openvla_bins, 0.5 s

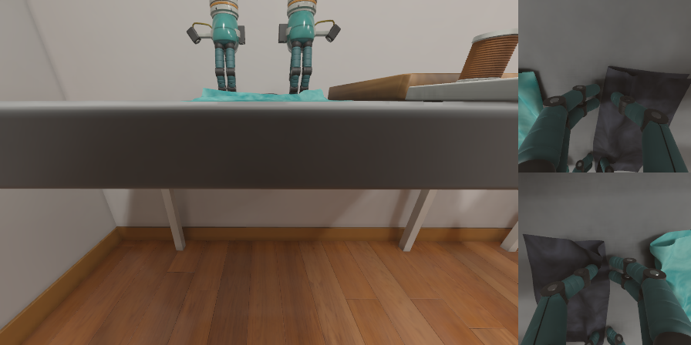R 89 -193 418, 0 93 38, 0 38 -93, 16, tips 0 -19 146, 12 15 147, -12 13 147. L -73 -197 428, 1 93 38, 0 -38 93, 15, tips 0 18 146, 12 -15 146, -12 -15 147. Base. Head 0 23. Camera 3, 0 -92 -39

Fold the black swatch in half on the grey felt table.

128 130 124 130 128 128 0 128 133 129 128 122 128 128 122 129 128 129 124 129 128 128 0 128 123 128 128 134 128 128 134 128 128 128 128 128 128
